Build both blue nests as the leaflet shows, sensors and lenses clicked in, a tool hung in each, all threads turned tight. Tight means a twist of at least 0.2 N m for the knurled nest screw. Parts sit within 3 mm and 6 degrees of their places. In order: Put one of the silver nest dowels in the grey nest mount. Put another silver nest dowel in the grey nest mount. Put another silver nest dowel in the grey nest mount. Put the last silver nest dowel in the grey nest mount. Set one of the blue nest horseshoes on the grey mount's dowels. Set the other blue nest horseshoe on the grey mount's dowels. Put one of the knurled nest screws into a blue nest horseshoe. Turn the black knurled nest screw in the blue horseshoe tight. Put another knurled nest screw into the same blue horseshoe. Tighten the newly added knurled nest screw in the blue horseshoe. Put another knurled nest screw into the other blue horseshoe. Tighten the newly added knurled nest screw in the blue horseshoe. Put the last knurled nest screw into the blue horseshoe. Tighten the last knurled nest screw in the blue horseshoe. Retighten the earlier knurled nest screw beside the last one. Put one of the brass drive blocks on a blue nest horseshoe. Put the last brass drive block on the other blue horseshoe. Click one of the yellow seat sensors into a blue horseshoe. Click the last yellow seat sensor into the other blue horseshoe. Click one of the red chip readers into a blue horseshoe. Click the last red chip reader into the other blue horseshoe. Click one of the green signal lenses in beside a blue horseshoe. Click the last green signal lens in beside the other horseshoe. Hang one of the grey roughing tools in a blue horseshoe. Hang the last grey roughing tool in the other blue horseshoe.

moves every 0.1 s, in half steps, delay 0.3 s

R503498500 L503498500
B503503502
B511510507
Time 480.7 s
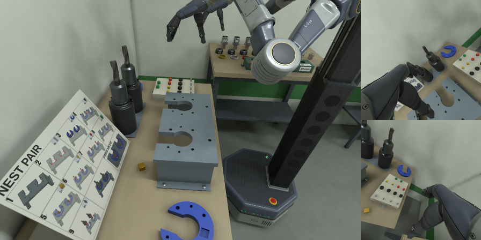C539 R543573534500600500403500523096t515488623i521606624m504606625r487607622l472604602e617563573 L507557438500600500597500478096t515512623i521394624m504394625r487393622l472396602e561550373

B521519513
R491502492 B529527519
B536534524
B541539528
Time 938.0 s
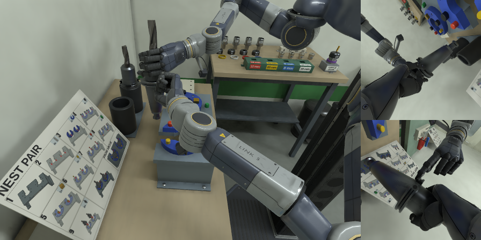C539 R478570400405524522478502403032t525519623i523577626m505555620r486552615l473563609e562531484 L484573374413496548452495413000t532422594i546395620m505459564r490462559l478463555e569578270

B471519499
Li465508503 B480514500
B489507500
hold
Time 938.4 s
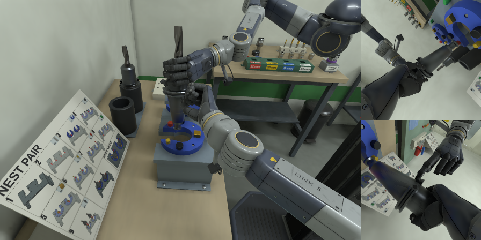C539 R493569390406524522477502403032t525519623i523577626m505555620r486552615l473563609e575531474 L499572363413496549451495413000t532422594i546395620m505459564r490462559l478463555e582578261

hold
Li465508504
hold
Li465507504
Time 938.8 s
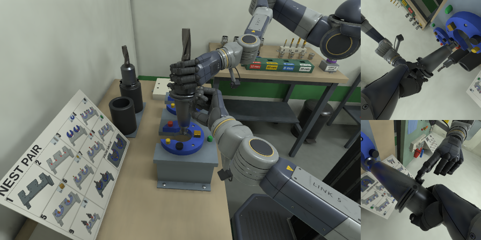C539 R497570387406524522477502403032t525519623i523577626m505555620r486552615l473563609e581531470 L503573360413496549451495413000t532422594i546395620m505459564r490462559l478463555e587578257

Li465507503
hold
Li465506503
hold
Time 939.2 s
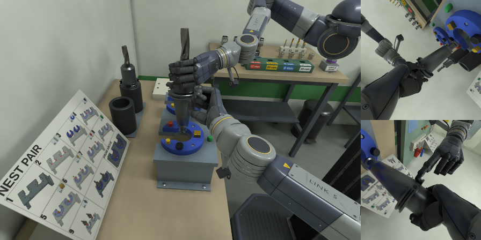C539 R497570388406524522477502403032t525519623i523577626m505555620r486552615l473563609e581531470 L503573361413496549452495413000t532422594i546395621m505459564r490462559l478463555e588578257

hold
R513492496510494504500 L510486507511490497500i465506502
R514500497516488507500 L517496511511484497500i465505502
R514518497513490504500 L514512508511488497500i465505502
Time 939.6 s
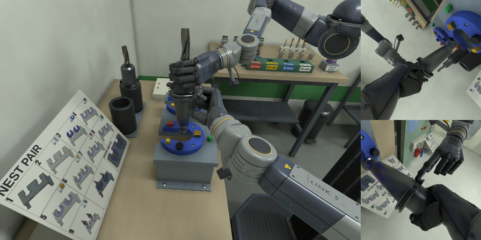C539 R496570388406524523477502403032t525519623i523577626m505555620r486552615l473563609e581531470 L502573361413496549452495413000t532422594i546394621m505459564r490462559l478463555e588578257

R511534494 L509526503
R508544491506500500500 L503534500
R507544490 L501534499
R508542491e486534489 L503532497
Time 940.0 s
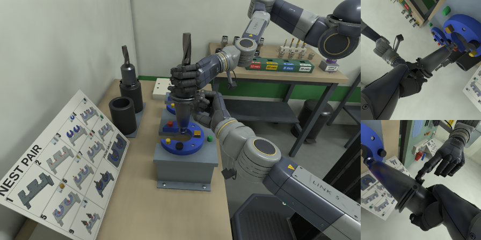C539 R497575388404520518483506402032t525519623i523577626m505555620r486552615l473563609e581538472 L504579362410495543457495410000t532422594i546395620m505459564r490462559l478463555e590583258

R511542491e486538489 L504532499
R513542493e488540489 L506532500e512534522
R511542491e490536487 L506530500e520548534
R510542490e491536486 L504532499e525556541
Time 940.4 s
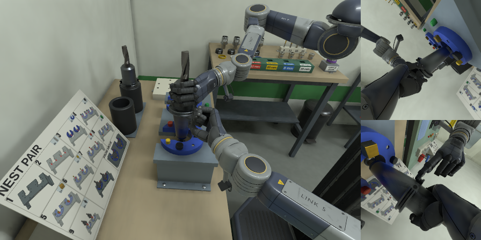C539 R496587387404520518483506402032t525519623i523577626m505555620r486552615l473563609e580550472 L503592361410496543457495410000t532422594i546395620m505459564r490462559l478463555e595593262

R510542490e494534489 L504532499
R510532493e493522487 L504520501i465506503
R511520494e493510490 L506508503
R511512494e493506490 L507502504
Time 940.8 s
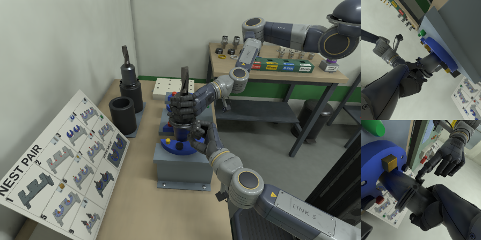C539 R496598386404520518482506402032t525519623i523577626m505555620r486552615l473563609e580559471 L503602360410495543457495410000t532422594i546394620m505459564r490462559l478463555e599599266

R511512494e493506490 L507502501
R513504493e491498492 L506494503
Re489484495 Li465507503
hold
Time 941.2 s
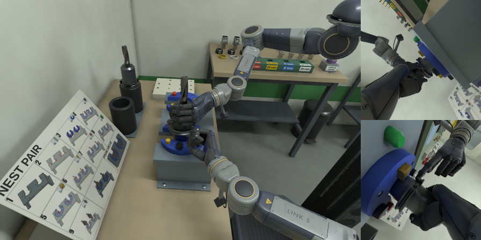C539 R496605386404519519482506402032t525519623i523577626m505555620r486552615l473563609e581567470 L504609360410496543457495410000t532422594i546394620m505459564r490462559l478463555e602604270

hold
hold
R510492493501496496500 L507484501511496497500i465507503
R510496493497494494500 L508488500511494497500
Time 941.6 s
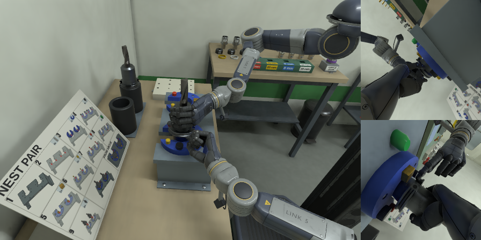C539 R496606387404519519482507402032t525519623i523577626m505555620r486552615l473563609e581568470 L504610360410496543457495410000t532422594i546394620m505459564r490462559l478463555e602604270

R510498493496494493500 L510490501511494497500
R510496493496494493500 L510492501510492496500
R510496493496494493500 L510492501
R510496493496494493500 L510494501510494498500
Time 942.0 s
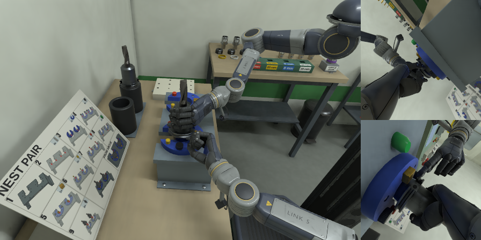C539 R496608386404523515485504401032t525519623i523577626m505555620r486552615l473563609e583570471 L504611360409496541459496409000t532422594i546395620m505459564r490462559l478463555e604606270

R510496493494494492500 L510494501510492498500
R510494493493496490500 L510494501510492496500
R513488493488498489500 L507496501507496490500
R514484491484498485500 L504498501504498484500i473506502
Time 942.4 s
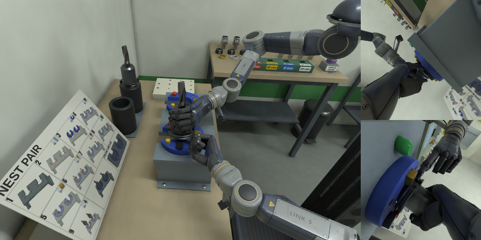C539 R495610386404527510489499401032t525519623i523577626m505554620r486552614l473563609e585573472 L505614360407497537463495407000t532422594i541394621m505459564r490462559l478463555e607607272

R513482493481500482500 L501500501504500482500i477505501
R513480493480500481500 L501502501502500480500i480504500
R514478491480500481500 L500502500502500480500
R514478494480500483500 L501500499503500483500i487502499
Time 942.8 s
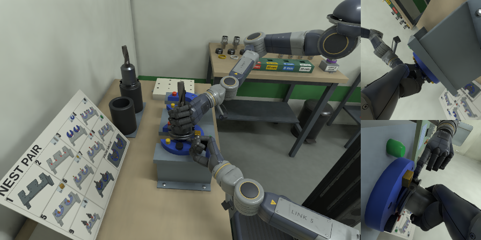C539 R496610386407535507489490401031t523519623i524576626m505555620r487551614l473563609e586573472 L505617360407504536464496407000t532422594i529395623m505459564r490462559l478463555e605605269

R515478493484500488500 L507498493503498489500i490500499
L514494486t502501500i493502500
Rr502494496 L518494481i495501500
R511480491r502492495 L519492480i497500500
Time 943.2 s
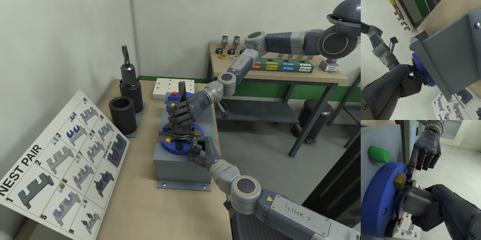C539 R496610386411545502487479403031t520519623i524574626m505554620r487549612l473563609e588573474 L505620359409518536463498407000t531421594i519396623m505459564r490462559l478463555e598597264

R511482491497502497500 L518486478503502500500i499495498
R511484494500504497500 L517484477503504500500i506494498
R508486500500504497500 L512484479501504499500i511495499
R510486501499506499500 L512482481500504500500i511497499
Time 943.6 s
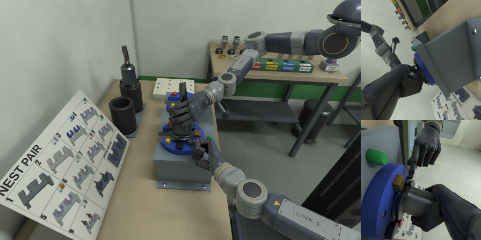C539 R497610385410544503487480403032t519517623i524572626m505555619r487546611l471562609e587573473 L508618355409517536463499407000t533422594i515396623m505459564r490462559l478463555e602596261

R510488501499506499500e490490496 L515482481500506500500
R510490501499504499500e490490496 L514480480
R510492501500504500500e491492494 L510468479i501500500
R510494501503502503500l504498500e493492496 L507456479
